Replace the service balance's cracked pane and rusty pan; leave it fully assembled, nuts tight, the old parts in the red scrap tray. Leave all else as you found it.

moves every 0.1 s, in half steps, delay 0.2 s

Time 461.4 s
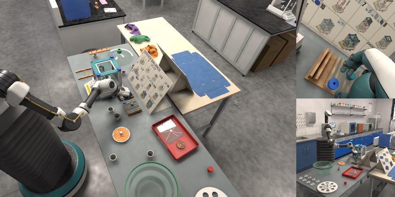C550 R474756467500600500589500545038t515520624i524573626m506573625r490541566l479539559e409711387

R497518504
hold
hold
Rt500505500i500495500m500495500
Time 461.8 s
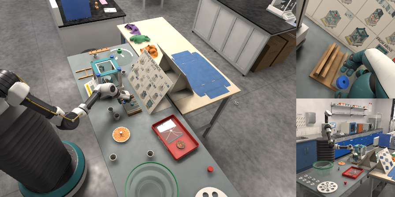C550 R474765468500600500589500545038t515520624i524573625m506573625r490541566l479539559e405714391

R497498499
Rt500505500i500494500m500495500
Rt500504500i500494500m500495500
Rt500503500i500494500m500495500
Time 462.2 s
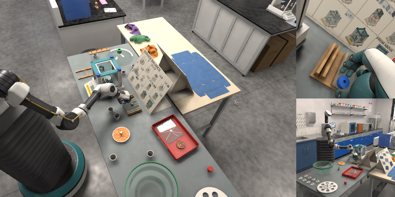C550 R474765468500600500589500545031t515524624i524570626m506570625r490541566l479539559e405714391

Rt500503500i500494500m500495500
Rt500504500i500494500m500495500
Rt501500500i499498500m500499500
Rt501507498i499496498m500497498
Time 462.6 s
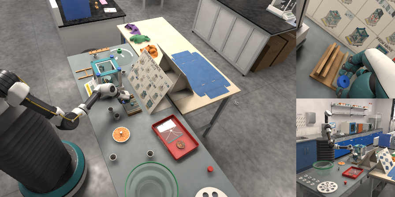C550 R474765468500600500589500545022t515527624i524564626m506564626r490541566l479539559e405714391

Rt501514496i498494497m500495497r500500497l500500497
Rt502518495i499492497m500493497
Rt501517495r500500497
Ri499491497m500493497r500500497l501501498
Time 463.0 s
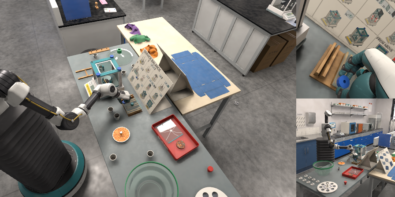C550 R474765468500600500589500545020t515528624i524562625m506562625r490541565l479540559e405714391

Rl501501498
Rr500500497l501501498
Rt502511497i498494498m500495498r500501497l500500498
Rl500500498
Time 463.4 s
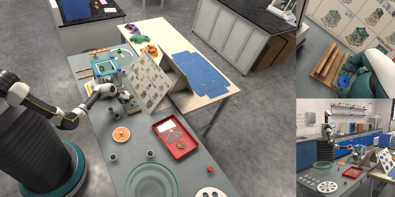C550 R474765468500600500589500545019t514528624i524562625m506562625r490541561l479540555e405714391

R498494501r500501497l500500498
R500478500l500501498
R497456499
R490434499498492501500r499501499
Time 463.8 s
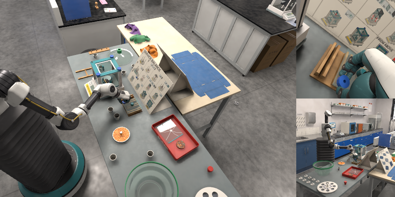C550 R474765468500600500589500545019t515528624i524562625m506562625r490542557l479541552e405714391

R477422499496484502500
R454412496493478499500t501512497
R433408494490476494500t501514496i499492498m500494498
R418410493491476491500t501516496i499491498
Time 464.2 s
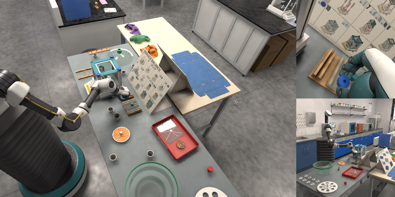C550 R471752468500600498586501551019t515528624i524562625m506562625r490542556l478542551e409710386

R409414498492478490500m499493498
R406420499492478490500m499493497
R403422503495478491500
R403424506496474493500
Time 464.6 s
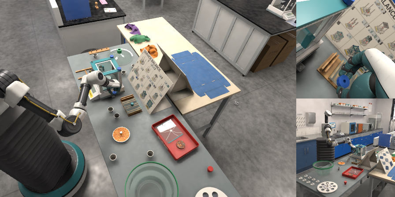C550 R456736466507600494577499563019t515529624i524562626m506562625r489542556l478542551e414705377

R402426509495470496500
R409432514495464498500
R418438520496462500500
R430448527495460503500
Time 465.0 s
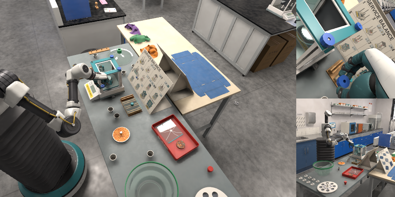C550 R438721466513599493564497576019t515528624i524562626m506562625r489542556l478542551e412706377

R440454531495460503500t501514496i499492497m500495498
R450462537495460503500t501512497i499493498
R455466543497460504500t501511497i499494498m500496499
R464470550498460505500
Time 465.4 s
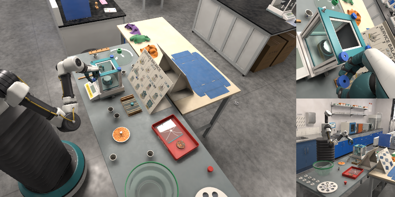C550 R425712471514599493542500591019t515528624i524562625m506562625r489542556l478542551e409711386

R469472556498460505500
R474474565501460506500
R475478571502460508500
R480480580502462508500
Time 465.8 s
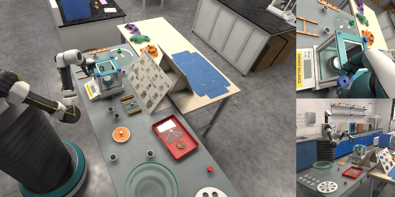C550 R419707480513599495516503599019t515528624i524562626m506563625r489542556l478542551e405714401

R484484587501462511500
R488490594500462512500
R491498596500462512500t501513497i498492498m500494498
R494504592500462509500t502514496m500493497
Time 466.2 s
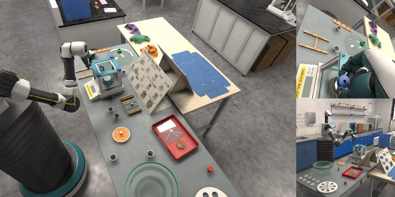C550 R415704496507600498489502599019t515528624i524562626m506563625r489542556l478542551e400712420

R495508585501462506500t502516495i498491497m500492497
R497508573502464504500
R498508558504466503500m500493497
R500504532503480501500
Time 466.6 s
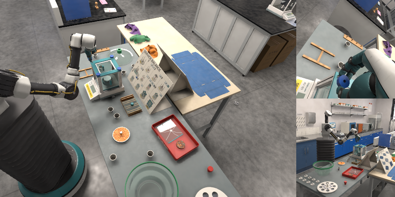C550 R414705514501600498463502593019t515529624i524562626m506562625r489542556l478542551e395705437

hold
R497496499
R496496497502500499500t501511497i499493498m500496498r500501499
hold
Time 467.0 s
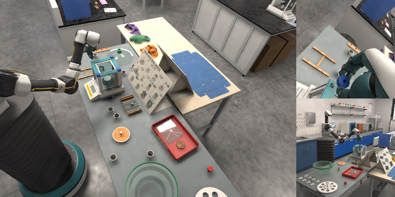C550 R414706520500600499452501588018t515529624i524562626m506562625r489542556l478542551e394700444

hold
R497506499
R496518497
R495524496
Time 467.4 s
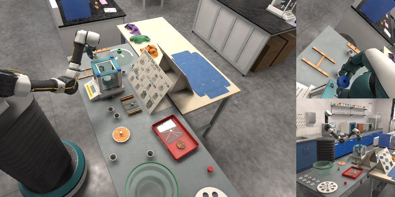C550 R414706520500600500452500588019t515528624i524562626m506563625r490543556l478542551e394701443

R495524496
R496520497
R496520497
R496516497500498500500
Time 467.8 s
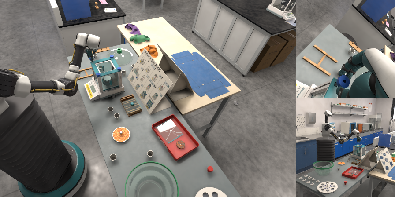C550 R414711520500600500452500588019t515528624i524562626m506563625r490543556l478542551e394703442

R497514499
R497508499
hold
R497500499t502513497m500495499
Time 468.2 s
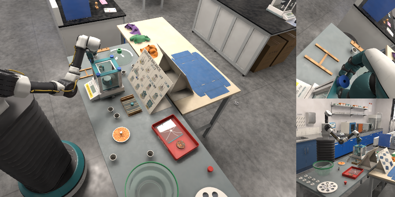C550 R414715520500600500451500587019t515528624i524562625m506562625r490543556l478542551e393704440

Rt502515496i499492498m500494498
Rt502517495i499491497
Rt501509498i499496499m500497499
Rt499500500i499500500m500501500
Rt500498500i500503500m500503500
Rt500496500i500505500m500505500
Rt500494500i500509500m500508500r500499502l500499502
Rr501496503l500499504
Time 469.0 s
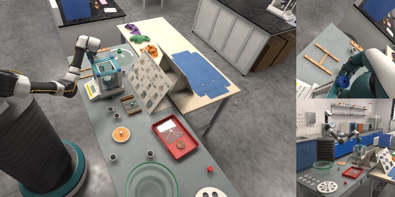C550 R414715520500600500451500587022t514526624i524563626m506563625r490543556l478542551e393704440

R496496497t500498500i500504500r500499505l500499503
Rt501501500r500499503l501499505
R506496503r500501505
R527494515l501499504
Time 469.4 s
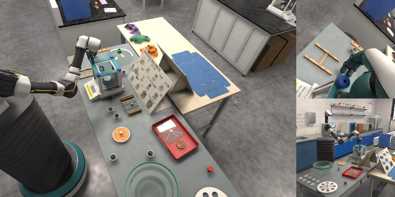C550 R414716520500600500451500587035t514521624i524572626m506571625r490540559l478540554e393705440

R530494522r500501503l500500502
R515494526r500500502l500500501
R473496508
R429496480r500499501
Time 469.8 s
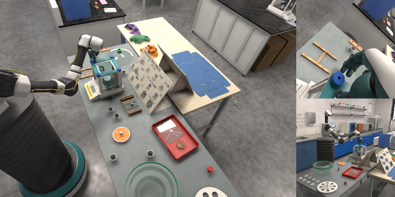C550 R418715522500600500451500587034t515523624i524571626m506571625r490541564l479539559e395701442

R426496454r500499501
R462496443
R518498467t503504500
R570500507
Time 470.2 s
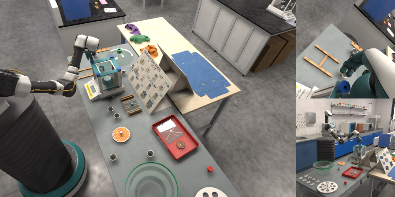C550 R410715520500600500451500587037t513519624i524571626m506571625r490540566l479539559e390706441

R572498543
R534498552
R474498532t500499500m500499500
R423496490
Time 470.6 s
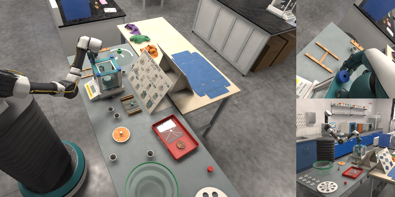C550 R417715520500600500451500587035t515523624i525574626m506572625r490540566l479539559e396703440

R423494456
R461494442t504503500
R521496468t503504500
R571498509t500501500
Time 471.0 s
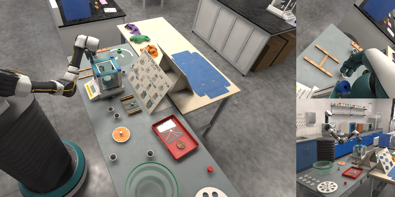C550 R409716520500600500451500587038t513519625i524572626m506571625r490540566l479539559e390706440

R570500544
R532498553
R474498531
R423494490
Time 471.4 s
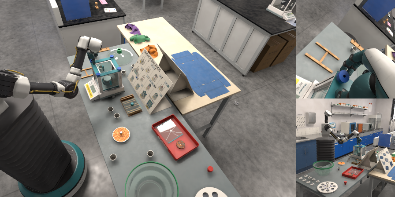C550 R417715520500600500451500587036t515522624i525574626m507572625r490540566l479539559e396703440

R425494455
R462494443
R521496468t504504500
R571500509t501501500
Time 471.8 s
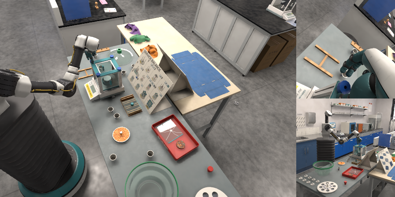C550 R409716520500600500451500587038t512519625i524572626m506571625r490540566l479539559e390706440

R572500543
R532498553
R474498531
R423494490
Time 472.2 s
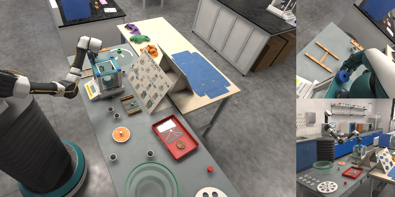C550 R417716520500600500451500587036t515522625i525574626m507572625r490540566l479539559e396703440

R425494455
R458494441t511501501
R515496464t508505500
R568498508t502502500
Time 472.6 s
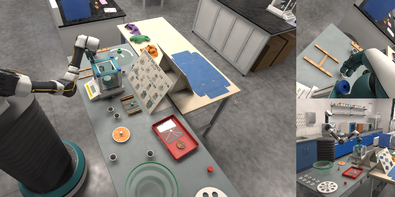C550 R410716520500600500451500587038t509518624i524572626m506571625r490540566l479539559e390706440

R573498544t499501500
R535500556
R476498531
R423496490
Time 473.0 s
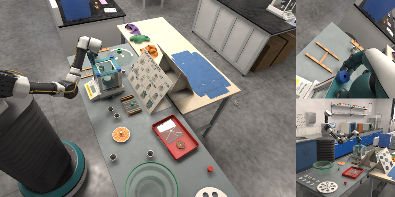C550 R417716519500600500451500587036t516523625i525574626m507573625r490540566l479539559e396703440

R422494454
R456494442t510501500
R511494462t517503501
R567498506t505501500
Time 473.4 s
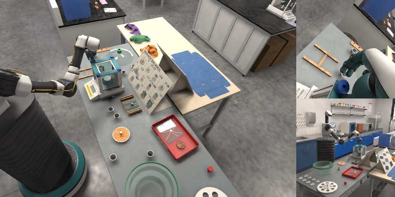C550 R411716521501600500451500587037t501520623i524572626m506571625r490540566l479539559e390706440

R572500543t501500500
R535500556t498500500
R477498533
R424496492
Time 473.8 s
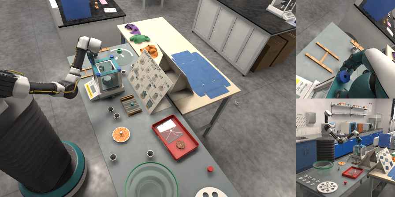C550 R417716519500600500451500587036t517522624i525574626m507573625r490540566l479539559e395703440

R422494454
R458494441t510501501
R511494462t517504501
R567498506t506502500
